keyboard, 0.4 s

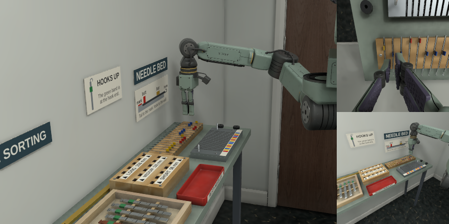R 69 436 1517, 0 100 0, -39 0 -92, 9. Base. Camera 523, -1 28 96, 100 3 0

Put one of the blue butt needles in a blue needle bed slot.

> f30
